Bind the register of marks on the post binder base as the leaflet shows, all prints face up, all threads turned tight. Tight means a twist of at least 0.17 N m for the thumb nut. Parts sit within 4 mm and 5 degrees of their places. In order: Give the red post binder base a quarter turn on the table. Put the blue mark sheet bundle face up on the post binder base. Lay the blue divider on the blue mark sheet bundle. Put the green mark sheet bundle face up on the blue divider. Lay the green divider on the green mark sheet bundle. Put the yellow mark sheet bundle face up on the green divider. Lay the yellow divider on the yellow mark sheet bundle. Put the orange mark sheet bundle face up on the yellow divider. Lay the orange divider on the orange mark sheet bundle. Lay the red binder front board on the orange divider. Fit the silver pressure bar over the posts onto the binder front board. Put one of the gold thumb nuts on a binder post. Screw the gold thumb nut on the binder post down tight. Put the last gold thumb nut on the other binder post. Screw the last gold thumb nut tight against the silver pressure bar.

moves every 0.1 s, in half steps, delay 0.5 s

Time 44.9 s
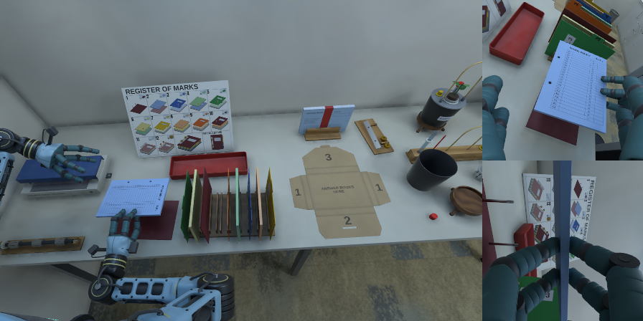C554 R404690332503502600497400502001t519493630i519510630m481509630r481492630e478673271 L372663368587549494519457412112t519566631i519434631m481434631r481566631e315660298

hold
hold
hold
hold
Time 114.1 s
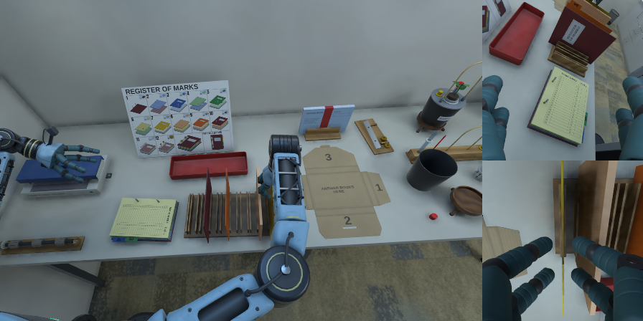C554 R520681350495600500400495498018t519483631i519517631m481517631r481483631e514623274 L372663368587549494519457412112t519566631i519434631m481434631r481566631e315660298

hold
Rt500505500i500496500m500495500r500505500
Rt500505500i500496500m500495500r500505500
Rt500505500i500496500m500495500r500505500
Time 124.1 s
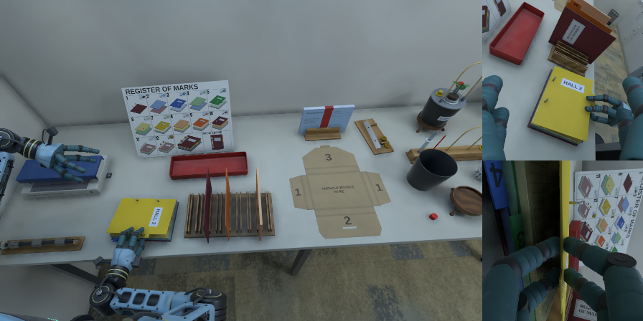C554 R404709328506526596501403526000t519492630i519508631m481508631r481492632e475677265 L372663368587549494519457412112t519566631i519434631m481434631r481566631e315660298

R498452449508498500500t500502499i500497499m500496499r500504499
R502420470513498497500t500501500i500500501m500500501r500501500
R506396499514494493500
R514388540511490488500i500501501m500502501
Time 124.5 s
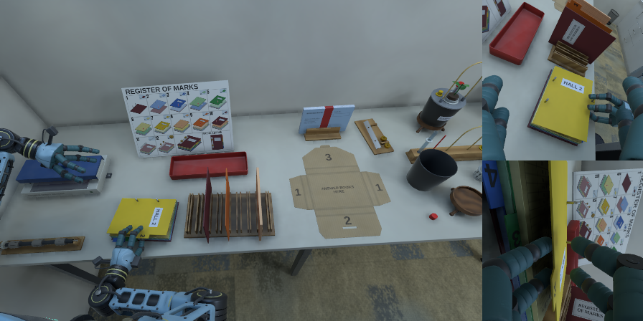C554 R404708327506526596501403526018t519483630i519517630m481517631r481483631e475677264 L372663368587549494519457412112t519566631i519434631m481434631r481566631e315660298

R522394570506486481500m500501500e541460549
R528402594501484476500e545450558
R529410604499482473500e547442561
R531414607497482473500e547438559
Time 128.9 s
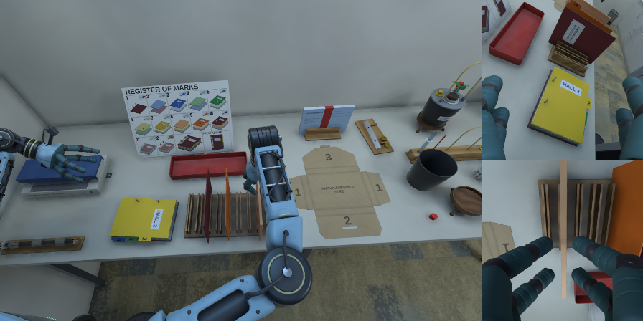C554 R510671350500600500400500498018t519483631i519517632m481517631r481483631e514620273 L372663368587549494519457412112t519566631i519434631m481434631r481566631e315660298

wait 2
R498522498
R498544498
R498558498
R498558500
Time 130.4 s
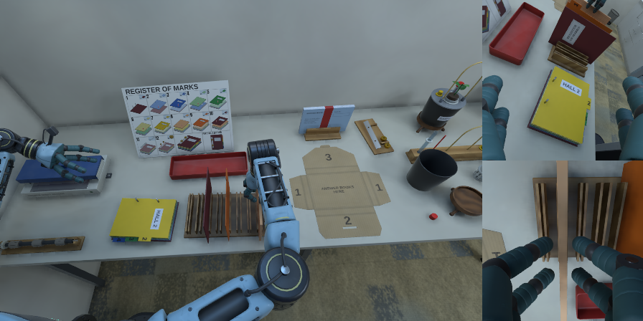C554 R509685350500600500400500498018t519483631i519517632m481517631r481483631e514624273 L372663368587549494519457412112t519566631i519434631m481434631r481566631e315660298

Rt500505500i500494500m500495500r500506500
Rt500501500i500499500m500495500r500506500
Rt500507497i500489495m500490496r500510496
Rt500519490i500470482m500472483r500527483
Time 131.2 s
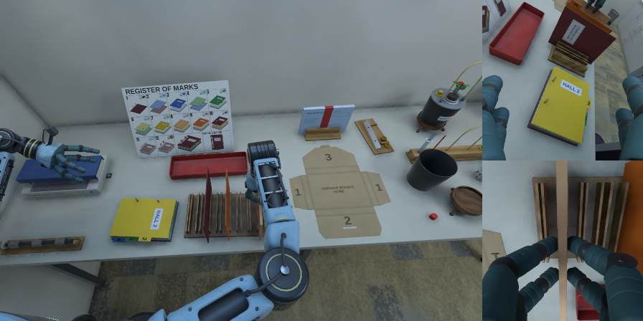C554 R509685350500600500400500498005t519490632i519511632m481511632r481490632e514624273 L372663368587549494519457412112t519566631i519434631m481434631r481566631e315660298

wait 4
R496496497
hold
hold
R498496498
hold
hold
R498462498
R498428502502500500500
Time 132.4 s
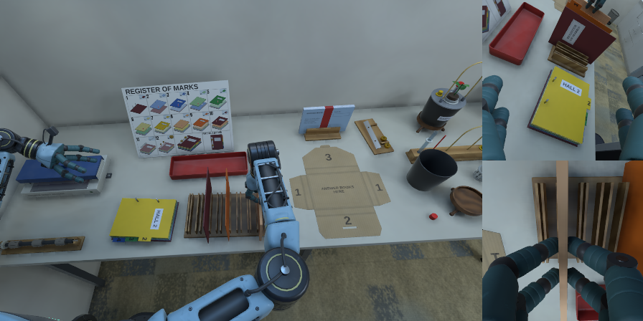C554 R509685350500600500400500498001t519492630i519509631m481509631r481492631e514624273 L372663368587549494519457412112t519566631i519434631m481434631r481566631e315660298

R498398520515500499500
R497386542527500499500e501468504
R497382563537500499500
R497380575545500501500
R498382579547500500500
R500382580549500500500
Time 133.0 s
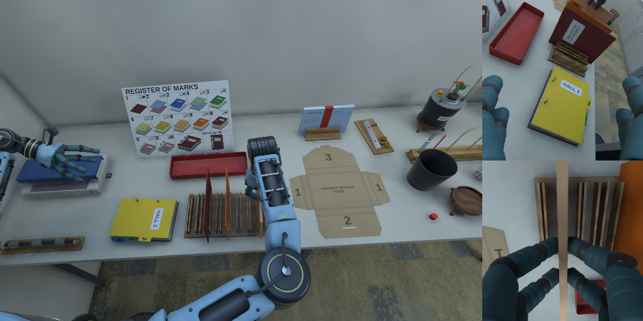C554 R509677351499600502400499498001t519492630i519509631m481509631r481492631e514622273 L372663368587549494519457412112t519566631i519434631m481434631r481566631e315660298

R500384580549500500500
R494386578549502500500t500529480
R476400568548506504500
R454418554547510512500
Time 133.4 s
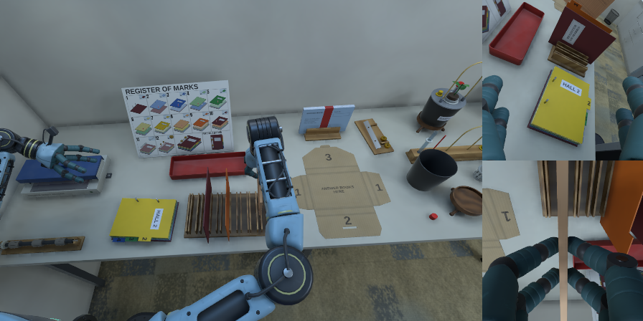C554 R509658363499597524400499498001t519492630i519509631m481509631r481492631e514618274 L372663368587549494519457412112t519566631i519434631m481434631r481566631e315660298

R421454528540514523500
R395484505532518531500
R376508487527520536500e518512465
R367518481524520540500e512514470
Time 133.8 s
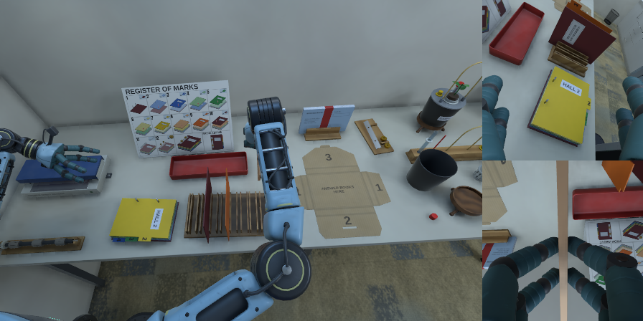C554 R509640377499587549400499499001t519492630i519509631m481509631r481492631e513615276 L372663368587549494519457412112t519566631i519434631m481434631r481566631e315660298

R364524478522520541500e512514474
R362526475522520543500
R362526475522520543500
R362524475522520543500
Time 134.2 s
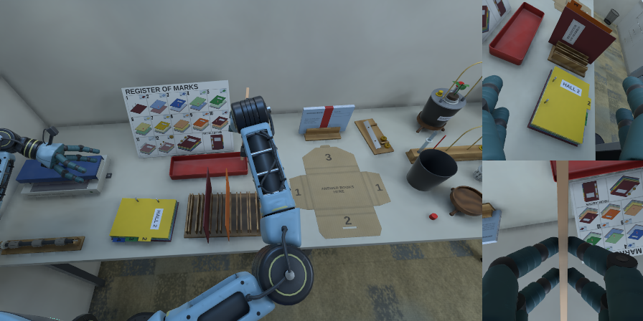C554 R494634380493575566402484507001t519492630i519509631m481509631r481492631e515617273 L372663368587549494519457412112t519566631i519434631m481434631r481566631e315660298

R362524475522520543500
R362524475522520541500
R362524477524520542500t500528481m500457461
R364522478524520542500
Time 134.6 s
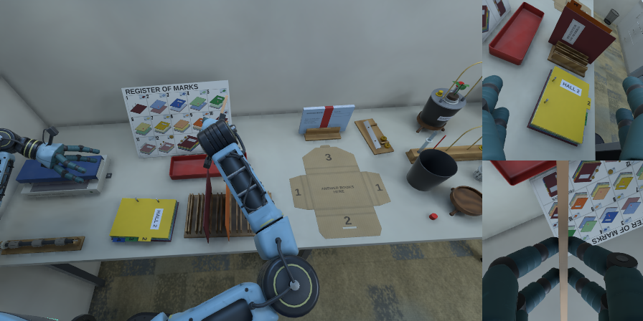C554 R473638377486564576409461516001t519492630i519509631m481509631r481492631e516619269 L372663368587549494519457412112t519566631i519434631m481434631r481566631e315660298

R366522476524520542500
R369526473524520542500
R377534464524522542500e434584552
R385546454524522542500e428592540
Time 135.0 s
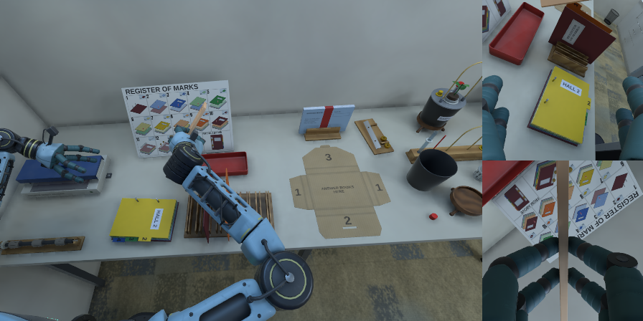C554 R451642374482551584423440520001t519492630i519509631m481509631r481492631e514625273 L372663368587549494519457412112t519566631i519434631m481434631r481566631e315660298

R400562440524522542500e428598520
R415576427522522541500
R434588415521520537500
R448594407521520535500
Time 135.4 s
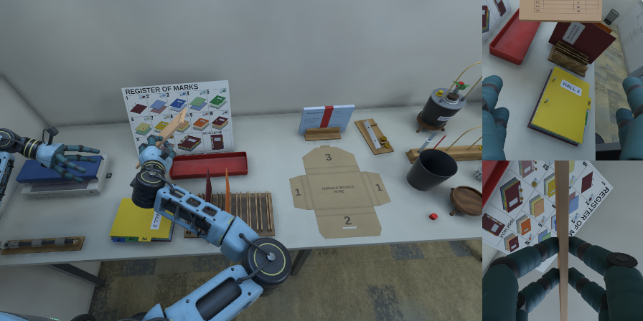C554 R429647370483536592441421520001t519492630i519509631m481509631r481492631e505637282 L372663368587549494519457412112t519566631i519434631m481434631r481566631e315660298

R461598404520518533500e453586451
R465602403520518533500e454578447
R467602401518518530500e452570447
R467604401518516530500e446566446
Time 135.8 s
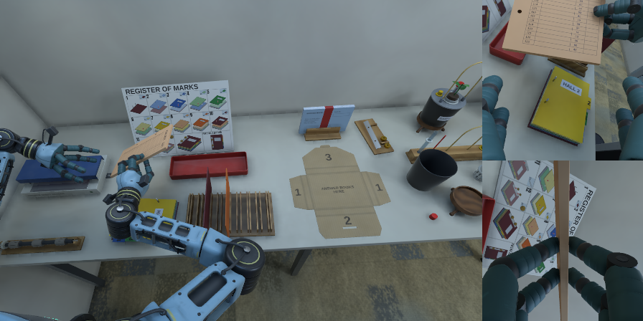C554 R415658360489522597463408516001t519492630i519509631m481509631r481492631e494653284 L372663368587549494519457412112t519566631i519434631m481434631r481566631e315660298

R469600406517516528500e444560447
R471600414515514526500e443552451
R479596436512510519500e448540463
R488588461508506512500t500527483i500456461e461526473
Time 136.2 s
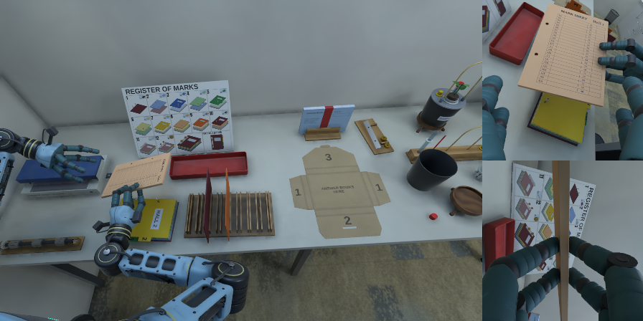C554 R409675345496511599482402510001t519492630i519509631m481509631r481492631e486667275 L372663368587549494519457412112t519566631i519434631m481434631r481566631e315660298

R496562481e476514487
hold
hold
hold
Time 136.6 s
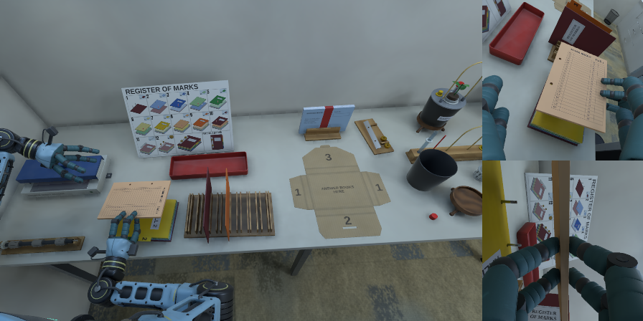C554 R404692331504502600497400502001t519492630i519509631m481509631r481492630e477676267 L372663368587549494519457412112t519566631i519434631m481434631r481566631e315660298

hold
hold
hold
hold
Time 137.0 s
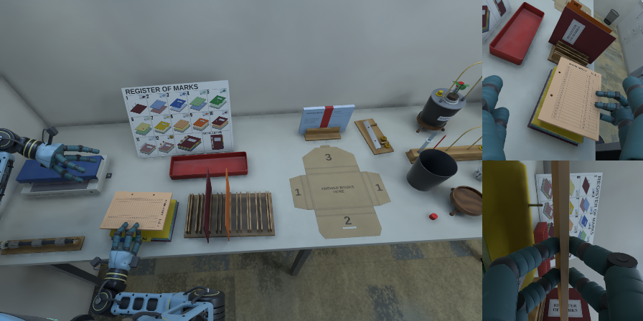C554 R404699328505501600500400501001t519492630i519509631m481509631r481492630e474677265 L372663368587549494519457412112t519566631i519434631m481434631r481566631e315660298

R502500498
R504500499502500500500
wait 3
R500506498
R500512498502502500500
R498518498
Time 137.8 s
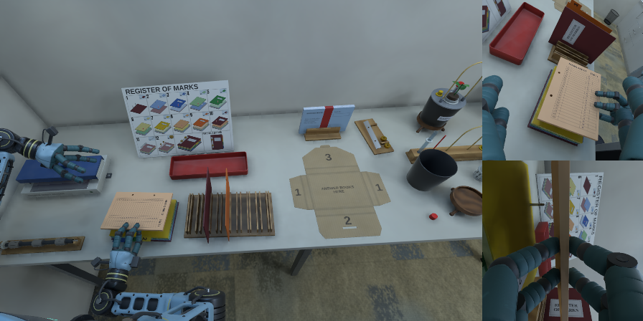C554 R404700329505501600500400501001t519492630i519509631m481509631r481492630e474677265 L372663368587549494519457412112t519566631i519434631m481434631r481566631e315660298

R500516498i500456460m500457460
R500516498
R500514498
R500514498
R500514498498500502500
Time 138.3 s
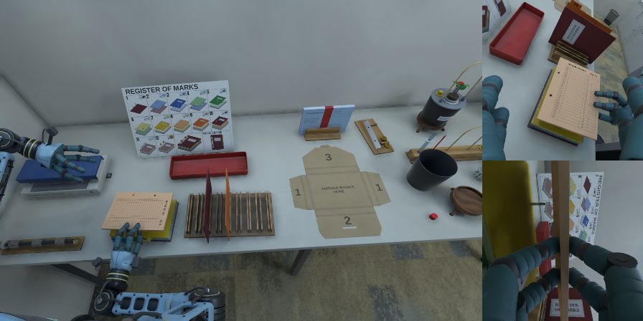C554 R404701329505501600500400501001t519492630i519509631m481509631r481492630e473678265 L372663368587549494519457412112t519566631i519434631m481434631r481566631e315660298

R500512498485500501500
R502512498473500503500
R502512498463500502500
R500512498460500504500
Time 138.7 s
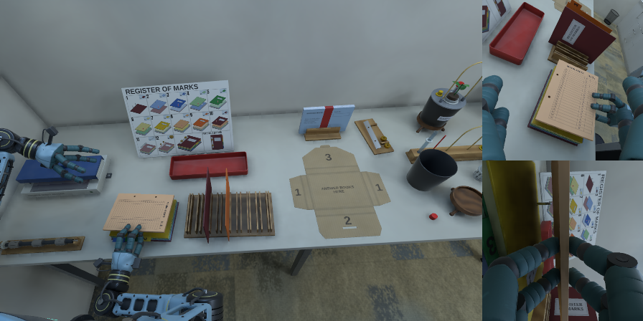C554 R404704329506500600500400500001t519492630i519509631m481509631r481492630e472678264 L372663368587549494519457412112t519566631i519434631m481434631r481566631e315660298

R501508496471500502500
hold
hold
hold
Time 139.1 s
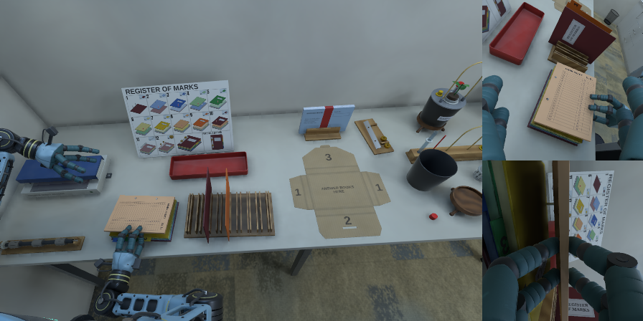C554 R404706329506510599501400510001t519492630i519509631m481509631r481492630e474678264 L371663368587549494519457412112t519566631i519434631m481434631r481566631e315660298

hold
R501500496498500500500t500522488i500464474m500465473r500534475
Rt500508496i500486493m500486493r500513493
R500498498t500499500i500501500m500501500r500499500
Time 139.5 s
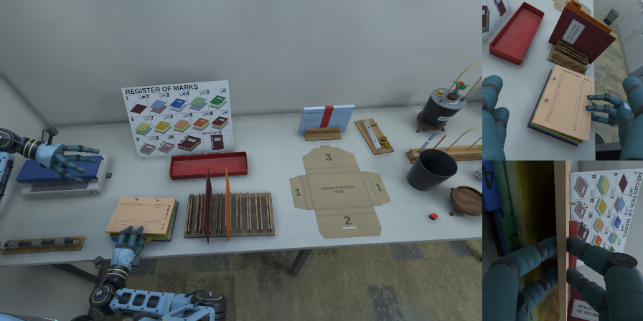C554 R404708329505525597502403525001t519491630i519508631m481508631r481492631e475678263 L372663368587549494519457412112t519566631i519434631m481434631r481566631e315660298

R500496498t500497500i500503500m500503500r500497500
R500496498t500496500i500505500m500505500r500496500
R501496494t500493500i500507500m500507500r500493500
R500496480r500492500e502498500
R500494461502500500500t500497500i500504500m500504500r500492499
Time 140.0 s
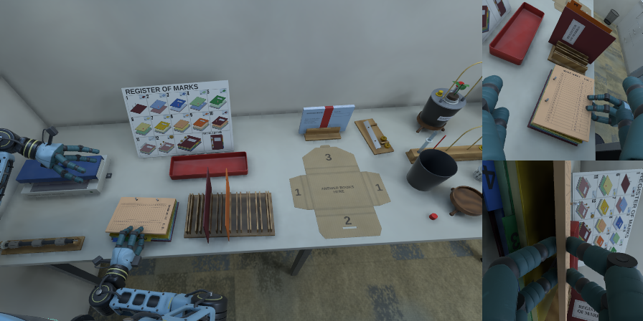C554 R404708329505526597501403526002t519490631i519509631m481509631r481491631e475678263 L372663368587549494519457412112t519566631i519434631m481434631r481566631e315660298

R498476449504500501500m500501500
R498452449508500500500r500496499
R500420469511498496500r500501500
R506396501514494493500r500503501e521486519
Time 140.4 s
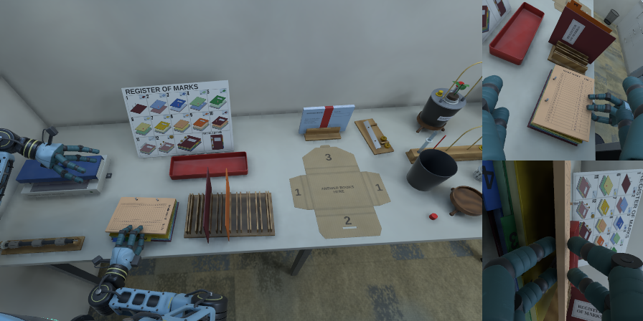C554 R404707328505526596501403526014t519485631i519515631m481515631r481487631e475678263 L372663368587549494519457412112t519566631i519434631m481434631r481566631e315660298

R516390540511490486500e531474537
R524396572506486481500e540462551
R528404592501484476500e544454556
R530412602499482473500e545446558
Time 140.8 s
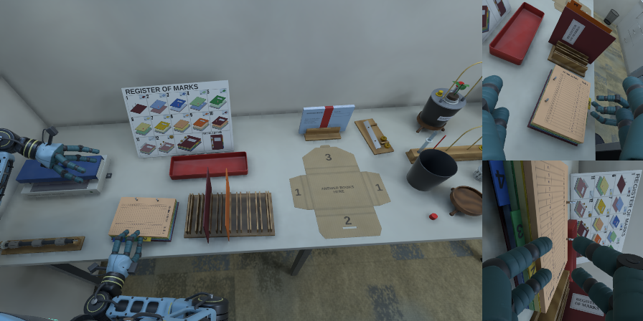C554 R404702321505524597501403524018t519483631i519517631m481517631r481480630e477678261 L372663368587549494519457412112t519566631i519434631m481434631r481566631e315660298

R531414607497482473500e545440558
R533416607497480473500e544434556
R533416607495480473500e542430554
R535418605494480472500e541426549
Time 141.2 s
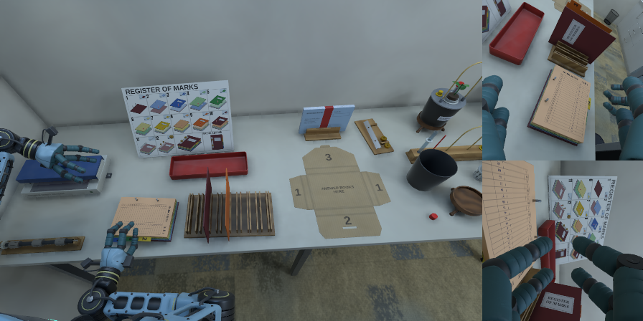C554 R406686328501519598492402519018t519483631i519517631m481517631r481483631e482673268 L371663368587549494519457412112t519566631i519434631m481434631r481566631e315660298

R542422601490478469500e546420542
R551428590486474469500e553412529
R560440568482472470500e561408513
R564454544477472471500
